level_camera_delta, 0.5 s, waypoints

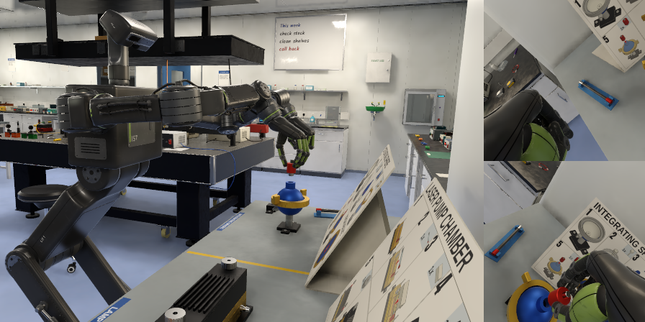R 149 179 1108, 1 100 0, 98 -1 -20, 19, tips 15 31 124, 21 65 125, 4 65 125, -13 59 122, -28 61 109. L 218 189 1364, -1 100 0, -89 -1 45, 0, tips 21 -44 80, 17 -48 125, 6 -44 75, -10 -40 67, -22 -39 60. Base. Camera 379, 0 16 99, 100 -2 0

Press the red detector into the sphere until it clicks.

R500516500500499500485t501514496i500490497m500494498r500500500l501501500 L500500500t500500501i500500500m500500500r500500500l500500501 B500500500
